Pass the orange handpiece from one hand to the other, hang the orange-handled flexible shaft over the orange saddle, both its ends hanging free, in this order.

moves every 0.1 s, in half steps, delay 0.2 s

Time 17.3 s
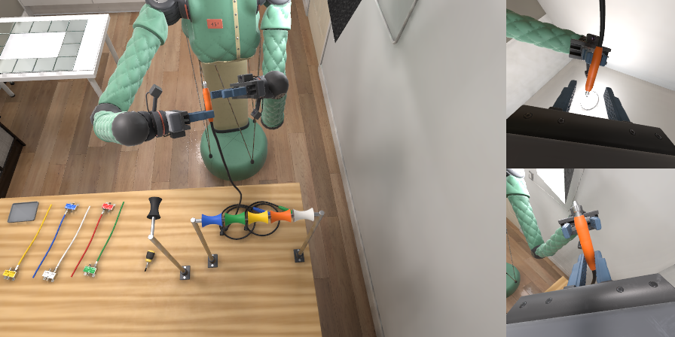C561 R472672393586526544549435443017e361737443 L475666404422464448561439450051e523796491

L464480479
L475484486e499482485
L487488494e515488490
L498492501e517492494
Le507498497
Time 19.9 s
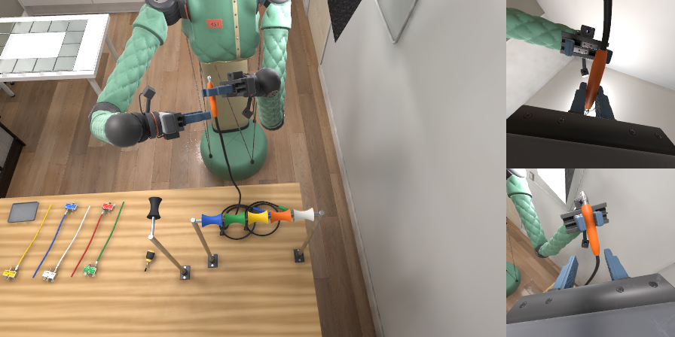C561 R468671391586526544549435443050e360736443 L469657400422465448561438450017e523789484

R465506516498518505500 L589464513494498502500
R470514529498524507500 L598470505494496502500
R475520540498528507500 L609478499493496505500
R481526550497532508500 L616486494491496505500
R483528556497536508500 L619490491491496505500
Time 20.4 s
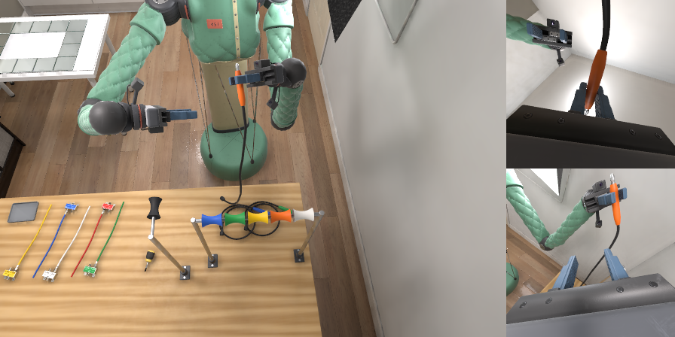C561 R459673394591531529542436436050e348737449 L490649402424462448563438454017e535784481

R484530558497538508500 L620490488491494505500
R484532558497538508500 L616490490491494505500e537494503
R484530558497536510500 L616490490491494504500e535492502
R481530557497536510500 L616490490493494503500e534488500
R481532557497536510500 L622490487493494505500
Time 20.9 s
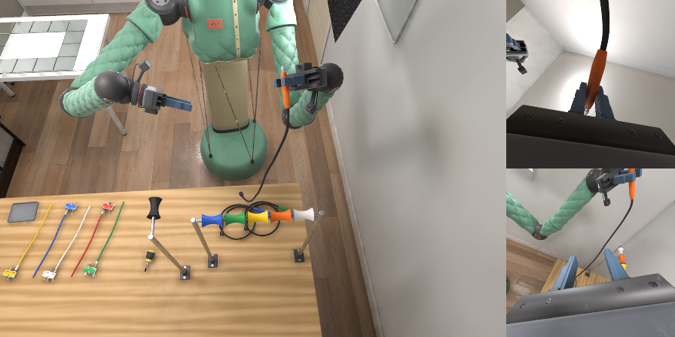C561 R454681408593537498524436427050e325739464 L520647398428455448567438461017e548784483

R481532557497536508500 L618490489491494505500
R482526554497534508500 L618490484489492504500
R485524549497530508500 L616490479489488504500
R488520541498524507500 L612492468486484503500
R491516531498520505500 L608494456486480503500
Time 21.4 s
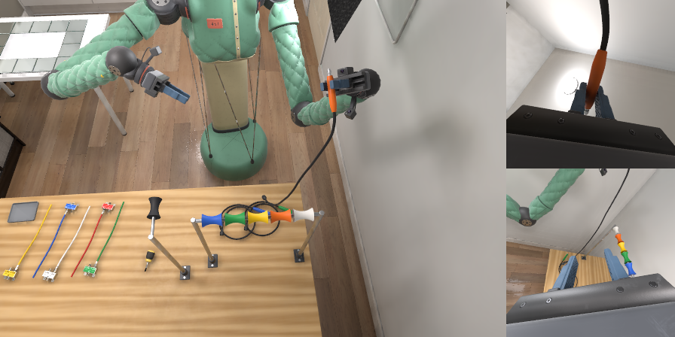C561 R449689421584544468505435424050e306732480 L550646394432449448571437469017e559780483

R493510522499514503500 L598494443484476502500e498470477
R495506515499508503500e496496506 L589494431484472502500e489466472
L574492420483470500500e481458467
L561492412485470499500
R502498506 L544494404487470499500
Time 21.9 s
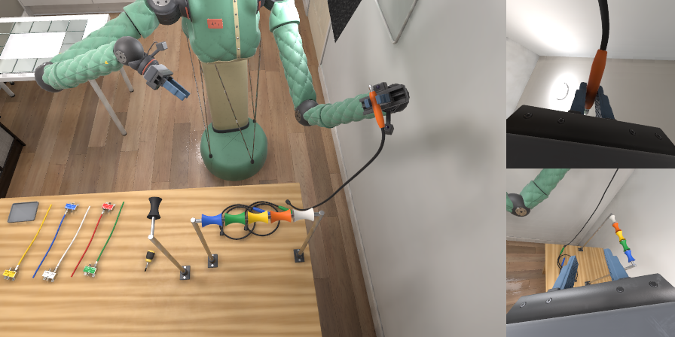C561 R447693427577546457497434425050e300728486 L575645379444440443576436492017e562774480

L531494396489472498500
L510494393490476497500
L496494394494478496500
L481496394499478496500
L467494397502480495500
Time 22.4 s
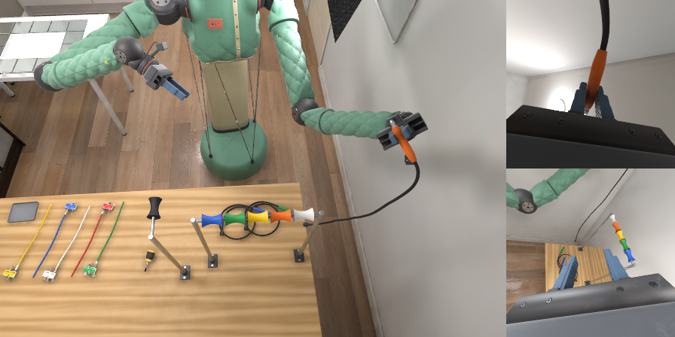C561 R447693427578546457497434425050e299727487 L584645352457435438574435517017e557761471

L453496405502482495500
L439494410502484495500
L427496417503484492500
L416496427505486492500
L407498442505488490500
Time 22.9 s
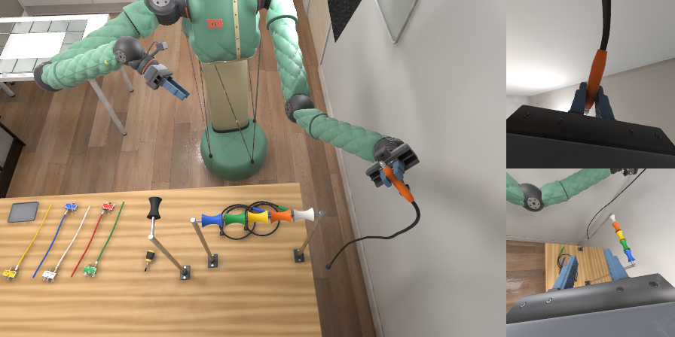C561 R446693427578546457497434425050e299727487 L572645325464437431568432527017e548746463

L398496453504492488500
L395496467503496486500
L391496480502498484500
L388498494502500482500
L388496505504500481500
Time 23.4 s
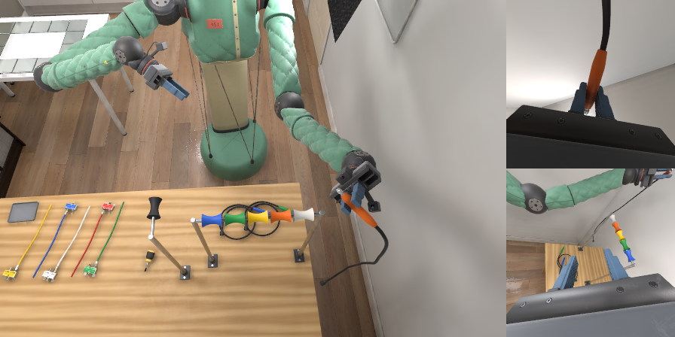C561 R446693427578546457497434425050e299727486 L547645311464443426558424530017e537738459

L395498512504500481500
L406498517502502482500
L423498517501502485500
L441496514500502489500
L460496513502502493500
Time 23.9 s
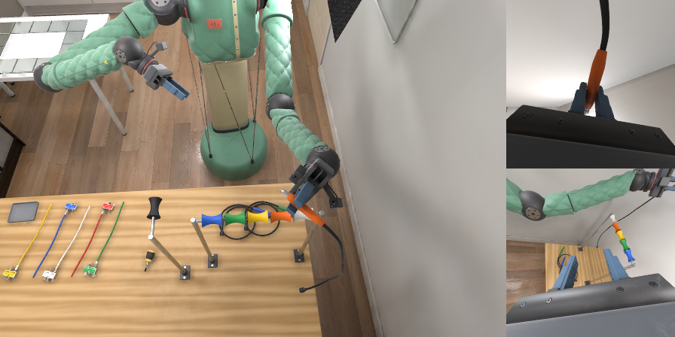C561 R446693427578546457497434425050e300727486 L520646312456451425546415528017e528741459

L474496510500502494500
hold
hold
hold
hold
